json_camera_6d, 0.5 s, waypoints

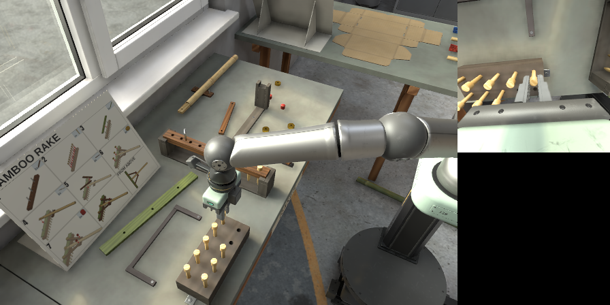R -15 157 938, 0 70 72, 48 -63 61, 14. Camera 878, 0 -69 -72
{"arm": {"position": [-0.015, 0.157, 0.938], "rotation": [-0.875, -0.347, 0.337, 0.483, -0.629, 0.609], "gripper": 0.014}}

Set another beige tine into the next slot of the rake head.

{"arm": {"position": [-0.014, 0.119, 0.908], "rotation": [-0.876, -0.347, 0.336, 0.483, -0.629, 0.609], "gripper": 0.000}}
